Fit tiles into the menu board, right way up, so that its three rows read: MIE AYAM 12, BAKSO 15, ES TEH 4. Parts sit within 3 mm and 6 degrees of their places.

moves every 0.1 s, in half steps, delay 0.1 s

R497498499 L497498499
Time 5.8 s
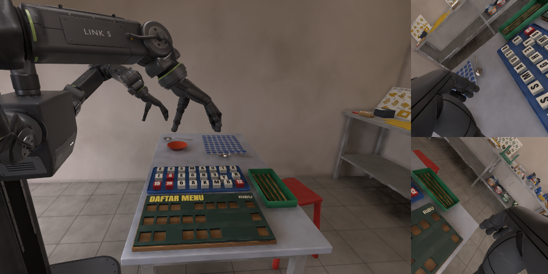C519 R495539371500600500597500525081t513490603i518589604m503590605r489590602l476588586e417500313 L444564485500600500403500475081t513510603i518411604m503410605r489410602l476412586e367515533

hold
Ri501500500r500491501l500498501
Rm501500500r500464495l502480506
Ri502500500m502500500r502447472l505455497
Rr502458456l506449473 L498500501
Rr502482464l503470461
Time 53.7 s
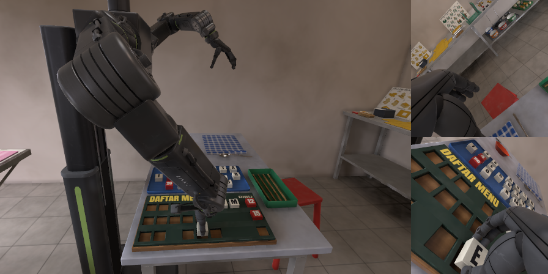C519 R501612371504600501490500599031t513516604i520560605m505560605r492535548l482535543e470510318 L519506500500600500401500489081t513510603i518411604m503410605r489410602l476412586e450457558

R498516501
hold
hold
hold
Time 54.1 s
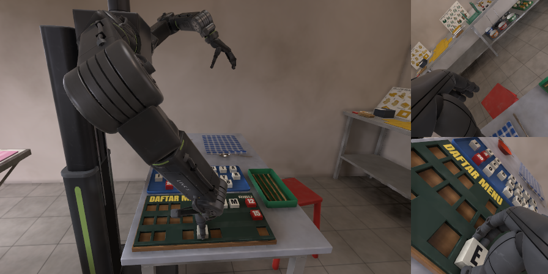C519 R501615371504600501489500599031t513516605i520560605m505560605r492535548l482535543e471512319 L519506500500600500401500489081t513510603i518411604m503410605r489410602l476412586e450457558

hold
Rt500512498i499494499m500494498r500501499
R498498501500502500500t500504500i500498500m500498500r500501500
Rt500499500i500501500m500501500r500499500
R498494501t500499500i500501500m500501500r500499500
R498480501t500499500i500502500m500502500
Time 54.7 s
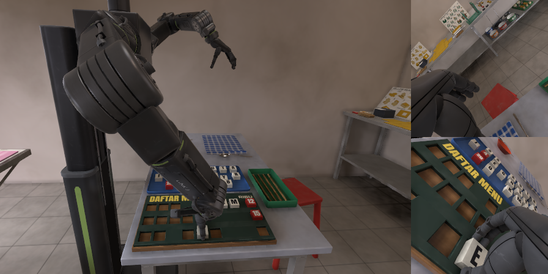C519 R501615371504600501490500600034t512514605i520561605m505561606r492535548l482535543e471512319 L519506500500600500401500489081t513510603i518411604m503410605r489410602l476412586e450457558

R500466504t500498500i500503500m500502500
R506464526t500495500i500506500m500506500r500500501l500500501
R516472555t500493500i500508500m500509500r500500503l500499503e530494512
R529482591t500495500
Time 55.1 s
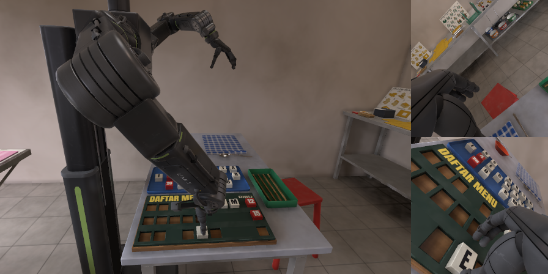C519 R501610373504600501490500600042t512511605i520566605m505566606r492534548l482535544e470509318 L519506499500600500401500489081t513510603i518411604m503410605r489410602l476412586e450457558

R539488615501500502500r500499505l501498503
R544490630501502502500l501499503
R544492634r500500504l501499502e600512571
R543494637r500500502
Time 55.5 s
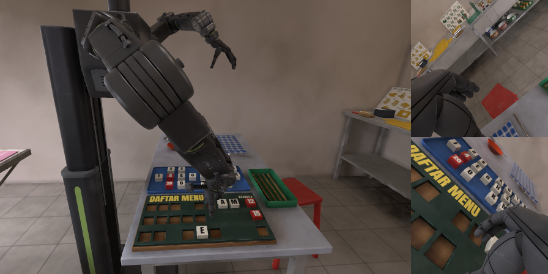C519 R508609391503600501491500600051t512507605i520571605m505571606r492533553l482533548e481511324 L519506500500600500401500489081t513510603i518411604m503410605r489410602l476412586e450457558

R545494636500502500500l500500501
R545496636r500500501l500500501
R545496636501504502500e590506614
R544498634l500500501e581502619
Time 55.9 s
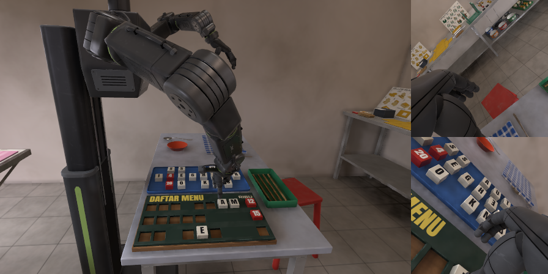C519 R515608414503600500491500600051t512507605i520571605m505571606r492533555l482532549e497513339 L519506500500600500401500489081t513510603i518411604m503410605r489410602l476412586e450457558

R544500634501504502500e566510621
R545502636e550520620
R542502635500502500500e539524619
R542504635500502500500e525532619
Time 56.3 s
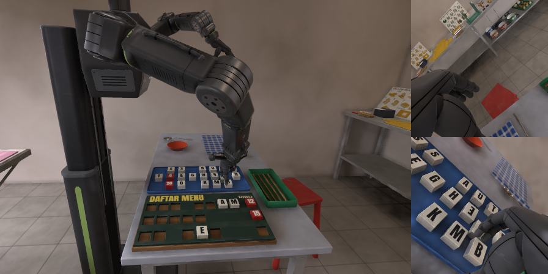C519 R523609437501600500493500600051t512507605i520571605m505571606r492534556l482532550e509514359 L519506500500600500401500489081t513510603i518411604m503410605r489410602l476412586e449457558

R544504634500502500500e515538620
R545506636501504502500e502546622
R543510633e490552625
R539512619
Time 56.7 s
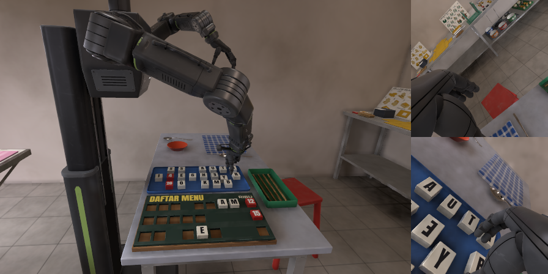C519 R530610459500600500494500600051t512507605i520571605m505571606r492534556l482532550e512520379 L519506500500600500401500489081t513510603i518411604m503410605r489410602l476412586e449457558

R531512599
R519508562502502499500
R508504530
hold
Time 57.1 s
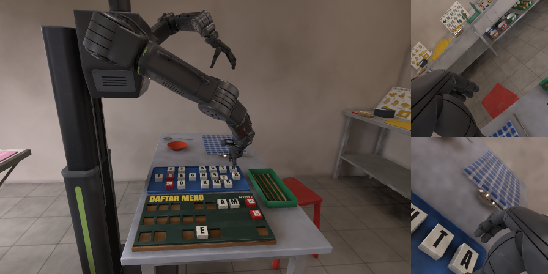C519 R535612475499600500495500600051t512507605i520571605m505571606r492534556l482532550e509527397 L519506500500600500401500489081t513510603i518411604m503410605r489410602l476412586e449457558

hold
hold
hold
hold
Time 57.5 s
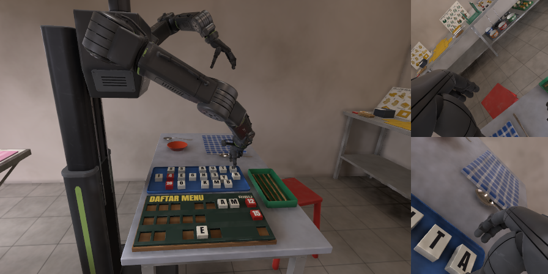C519 R535612476500600501496499600051t512507605i520571605m505571606r492534556l482532550e508528398 L519506500500600500401500489081t513510603i518411604m503410605r489410602l476412586e449457558

hold
R497498495
hold
hold
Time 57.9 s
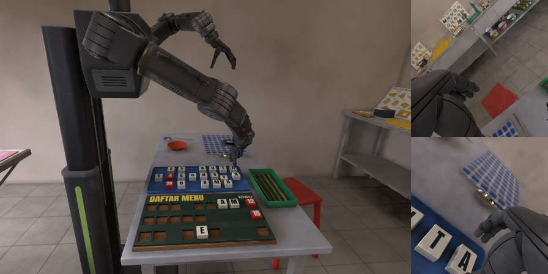C519 R535612476500600500496499600051t512507605i520571605m505571606r492534556l482532550e508528398 L519506500500600500401500489081t513510603i518411604m503410605r489410602l476412586e449457558

R498498496
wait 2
R498512496t500504500i500495500m500495500
R498526496
R496534497i500495500m500495500
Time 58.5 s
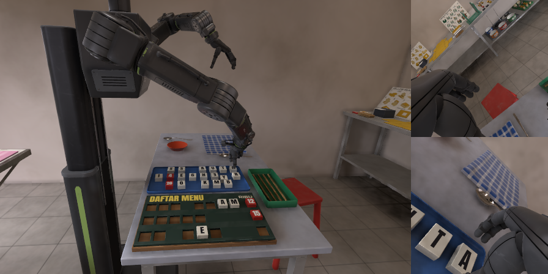C519 R535612475500600501496499600050t512508605i520569605m505570606r492534556l482532550e508528398 L519506500500600500401500489081t513510603i518411604m503410605r489410602l476412586e449457558

R496530497t500504500i500495500m500494500
R497520499t500504500i500495500m500494500
Rt500504500i500495500m500494500
Rt500504500i500495500m500494500
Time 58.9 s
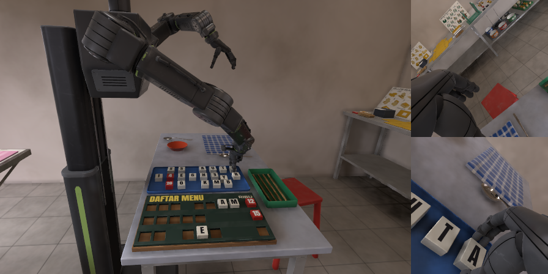C519 R535617475500600500496500600037t512513605i520562605m505562606r492534556l482532550e505532400 L519506500500600500401500489081t513510603i518411604m503410605r489410602l476412586e449457558

R498494496t500500499i500495500m500497500
R498472496t500503499i500499499m500498499
R496450493t501511498i500497499m500496498r500500498l500501499
R486448476t501517498i499495499m500494498l501500498e536446455
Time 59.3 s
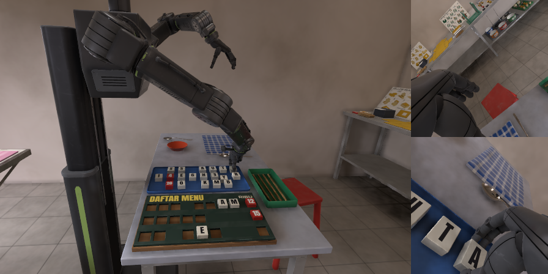C519 R535617475500600500496500600034t512512604i520559605m505559606r492534556l482532550e505532400 L519506500500600500401500489081t513510603i518411604m503410605r489410602l476412586e449457558

R471460450t501517497i499494499m500493498r500500497l501500498e535444436
R456474419i499492498m500492497l501500498
R442480397498498501500m499491497r500500498l500500498
R435484382r500500498l500500498
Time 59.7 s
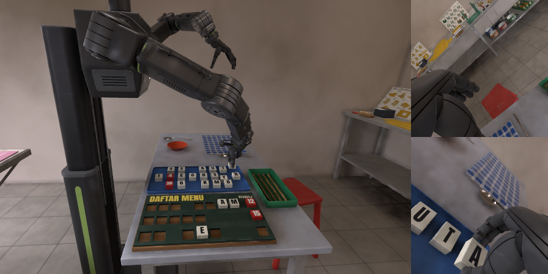C519 R532610469501600501496499600031t513515604i520559605m506559606r492534553l483533548e511523390 L519506500500600500401500489081t513510603i518411604m503410605r489410602l476412586e449457558

R432486380499496503500t501516497r500500498l500500498
R431488378e488472385
R431490378501496502500r500500498l500501498e468496371
R431492378e451510364
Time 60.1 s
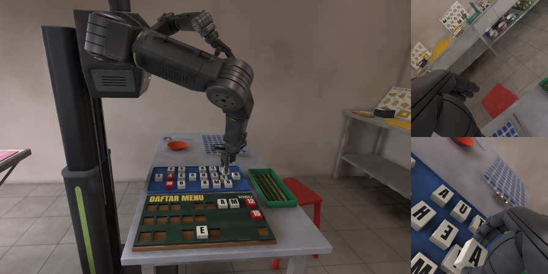C519 R522608450500600500494500600031t512515604i520559605m505559605r492533550l482533545e513514373 L519506500500600500401500489081t513510603i518411604m503410605r489410602l476412586e449457558

R431496378e435516365
R431498378498498501500r500501499l500501499e433506377
R432500380498496501500e432494389
R433502382e425492397
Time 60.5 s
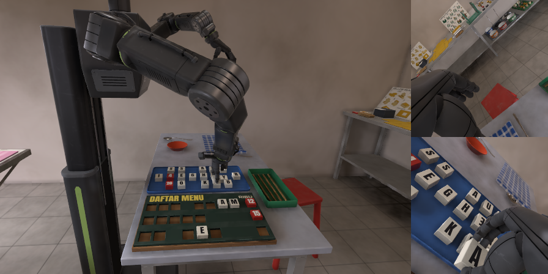C519 R512607429500600501493499600031t512515604i520559605m505559605r492534549l482534544e504515351 L519506500500600500401500489081t513510603i518411604m503410605r489410602l476412586e449457558

R434504383r499501499l500501499e422488405
R441506393500498500500e424490419
R450508411e430494434
R465506443e451500459
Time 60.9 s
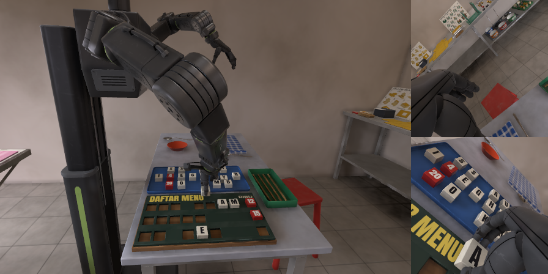C519 R502607410500600500491500600031t512515604i520559605m505559605r491535548l482535543e492514334 L519506500500600500401500489081t513510603i518411604m503410605r489410602l476412586e449457558

R481504471r500501499
R493500490
hold
hold
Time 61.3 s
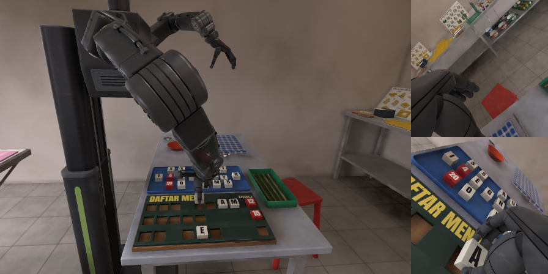C519 R497608403500600500491500600031t512515604i520559605m505559605r491536547l482535542e486514329 L519506500500600500401500489081t513510603i518411604m503410605r489410602l476412586e450457558

hold
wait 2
R499500503
hold
hold
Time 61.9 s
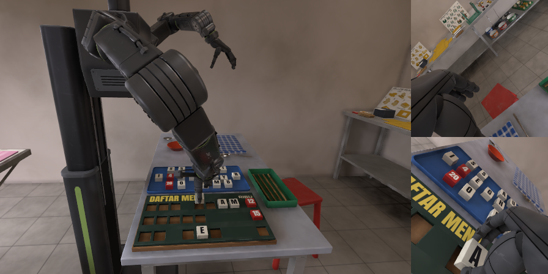C519 R498608403500600500491500600031t512515604i520559605m505559605r491536547l482535542e486513329 L519506500500600500401500489081t513510603i518411604m503410605r489410602l476412586e450457558

hold
hold
R496512502500498500500
R496524504500496500500
R496530504
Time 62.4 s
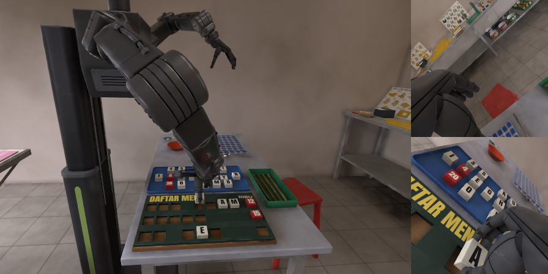C519 R498609403500600500491500600031t512515604i520559605m505559605r491536547l482535542e486514329 L519506500500600500401500489081t513510603i518411604m503410605r489410602l476412586e450457558

R496526502
R498522501
R497516499
R500510500
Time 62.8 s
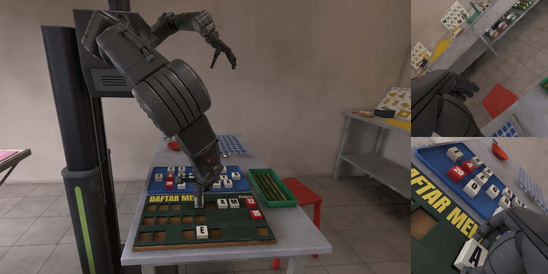C519 R497613403500600500489500599031t512515604i520559605m505559605r491536547l482535542e487517331 L519506500500600500401500489081t513510603i518411604m503410605r489410602l476412586e450457558

hold
R498502501
Rt500516497m500492498
hold
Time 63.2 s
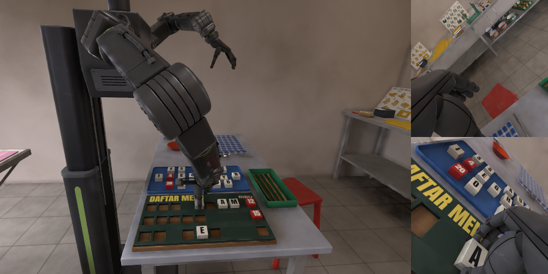C519 R497615403500600500489500599031t512515604i520559605m505559605r491536547l482535542e487518332 L519506500500600500401500489081t513510603i518411604m503410605r489410602l476412586e450457558

hold
Rt500508499i500496500m500496499
Rt501500500i500500501m500500499
Rt500499500i500501500m500501500
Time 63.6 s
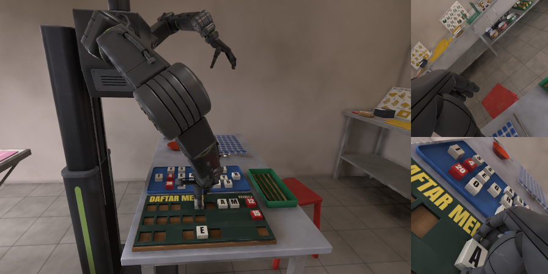C519 R497615403500600500489500599032t512514605i520559605m505559606r491536547l482535542e487518332 L519506500500600500401500489081t513510603i518411604m503410605r489410602l476412586e450457558

R497494499t500499500i500502499m500501500
R497480499t500498500i500502499m500502500
R500466504t500498500i500503500m500503500
R509464527t500493500i500509501m500510500r500500502l500499503
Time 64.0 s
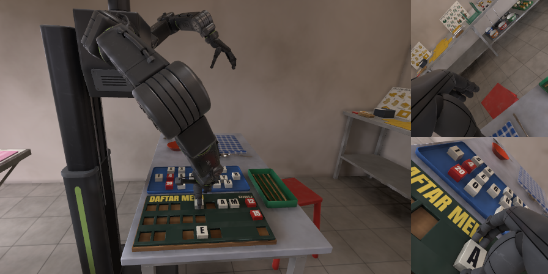C519 R497613403500600500489500599037t512512605i520561605m505561606r491536547l482535542e487517331 L519506500500600500401500489081t513510603i518411604m503410605r489410602l476412586e450457558

R518470556t500495500r500499503
R531480590i500506500r500498506l501498505
R540486614r500499503l500499503e567522576
R548492630t501500500l500500502e570530593
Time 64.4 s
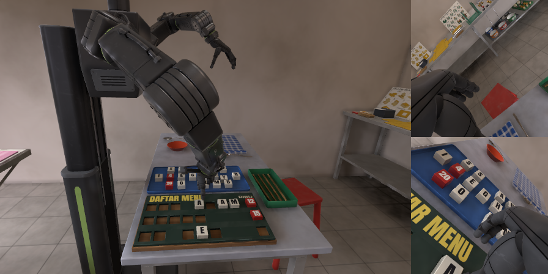C519 R501609413500600500489500599051t512507605i520570606m505570606r492534551l482533547e490517334 L519506500500600500401500489081t513510603i518411604m503410605r489410602l476412586e450457558

R548494634i500501500r500500502l500500501e566532603
R548496637500502500500l500500501e558532609
R548498637l500500501
R548502637r500500502l500500501
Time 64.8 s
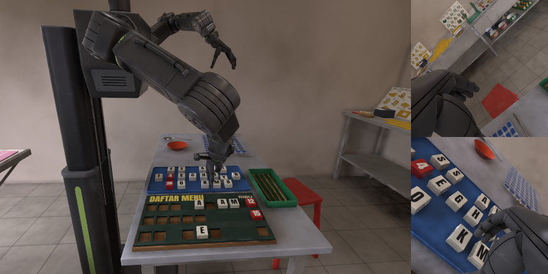C519 R509608435499600500489500599051t513507605i520571606m505571606r492534554l482533548e501522350 L519506500500600500401500489081t513510603i518411604m503410605r489410602l476412586e449457558

R549506636
R549508636l501500501
R548512633
R541514620
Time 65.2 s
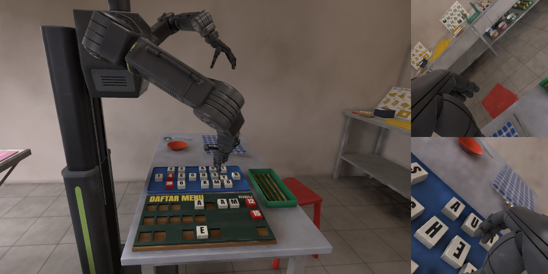C519 R517610458499600499490501599051t513507605i520571606m505571606r492534555l482533549e508527371 L519506500500600500401500489081t513510603i518411604m503410605r489410602l476412586e449457558

R534516601l500499501
R521512565502502499500
hold
hold
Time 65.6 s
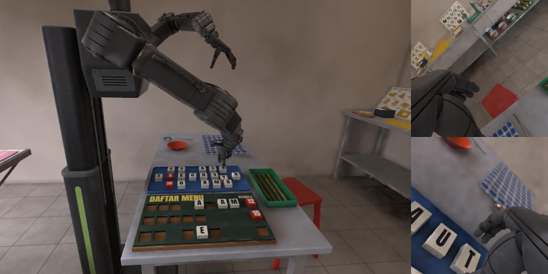C519 R522612474499600500490500600051t513507605i520571606m505571606r492534555l482533550e507531389 L519506500500600500401500489081t513510603i518411604m503410605r489410602l476412586e449457558

hold
hold
hold
hold
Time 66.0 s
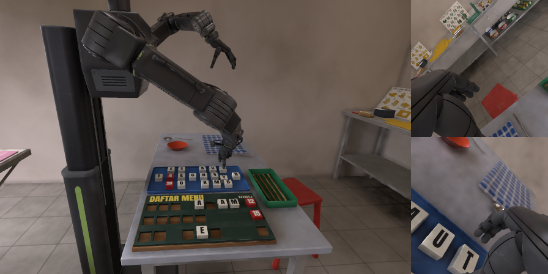C519 R523612474499600500491500600051t513507605i520571606m505571606r492534555l482532551e506532390 L519506500500600500401500489081t513510603i518411604m503410605r489410602l476412586e449457558

hold
R500498496
hold
hold
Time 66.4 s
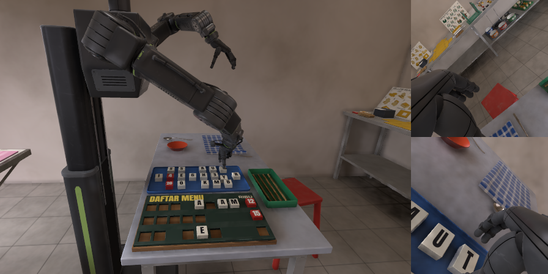C519 R523612474499600500491500600051t513507605i520571606m505571606r492534555l482532551e506532390 L519506500500600500401500489081t513510603i518411604m503410605r489410602l476412586e449457558

hold
hold
R499512498t500505500i500496500m500495500e498504510
R499524498501500497500
R499532498i500496500m500494500
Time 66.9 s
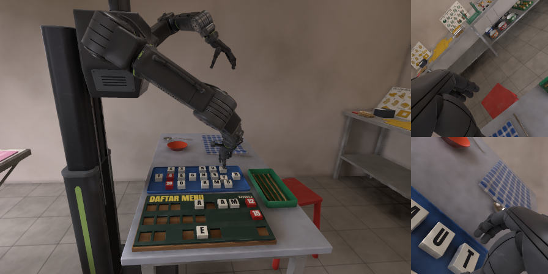C519 R523613474499600500490500600047t513509605i520569606m505568606r492534555l482532551e506532390 L519506500500600500401500489081t513510603i518411604m503410605r489410602l476412586e449457558

R499528498t500504500i500495500m500494500
R499518498t500504500i500495500m500494500
Rt500504500i500494500m500494500
R497502499t500504500i500494500m500494500
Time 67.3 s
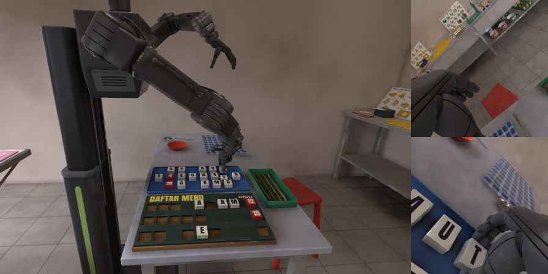C519 R523618474500600500491500600036t513514605i520563606m505561606r492534555l482532551e505535392 L519506500500600500401500489081t513510603i518411604m503410605r489410602l476412586e449457558

R497496499t499500500i500494500m500499500
R496474497t500501500i500498500m500498499
R496452493t500508499i500497499m500496498l500500499
R490448471t501515498i499495499m500493498r500500497l501500498
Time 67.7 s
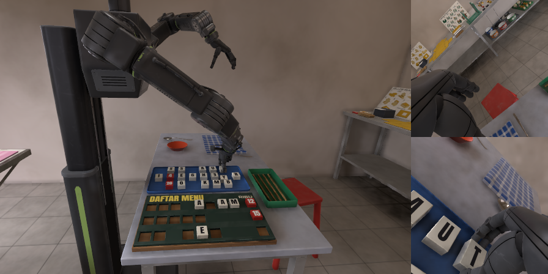C519 R523616474500600500491500600034t513513605i520559606m505559606r492534555l482532550e505534392 L519506500500600500401500489081t513510603i518411604m503410605r489410602l476412586e449457558

R482462444t501518496i499493498m500492497
R469476410l501500498e510468408
R461484385t501517496i499491498m500490497r500500498l501500498e502468390
R456486370r500500498l501500498e492468379
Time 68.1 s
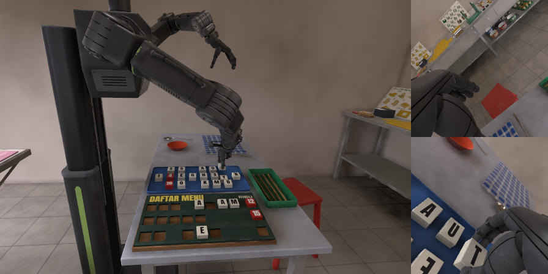C519 R520610465501600500491500600031t513515604i520559605m505559605r492534553l483533548e508529382 L519506500500600500401500489081t513510603i518411604m503410605r489410602l476412586e449457558

R455488364r500500498l500500498e480472374
R452490361e470472376
R452492363i499492498m499491497r500500498l500500498
R452494363
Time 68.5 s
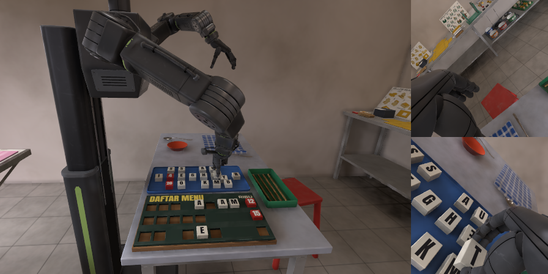C519 R514608443501600501491499600031t513515604i520558605m506558605r492534550l482533546e506524361 L519506500500600500401500489081t513510603i518411604m503410605r489410602l476412586e449457558

R452494363
R452496363r500501498l500501499
R452496363
R454498362
